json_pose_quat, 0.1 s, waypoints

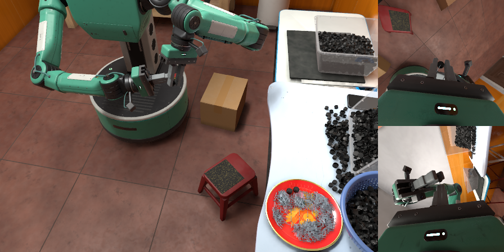R 466 377 250, -25 96 15, -15 11 -98, 0. L 495 398 255, 35 -18 -92, 62 -69 37, 18. Camera 1195 643 920, -61 -18 -77, -22 97 -6
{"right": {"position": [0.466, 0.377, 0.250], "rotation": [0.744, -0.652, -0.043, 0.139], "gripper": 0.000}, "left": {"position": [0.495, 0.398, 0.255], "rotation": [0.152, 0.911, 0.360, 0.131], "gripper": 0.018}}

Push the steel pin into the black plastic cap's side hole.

{"right": {"position": [0.473, 0.379, 0.249], "rotation": [0.745, -0.652, -0.039, 0.137]}, "left": {"position": [0.494, 0.398, 0.255], "rotation": [0.154, 0.909, 0.363, 0.132], "gripper": 0.000}}
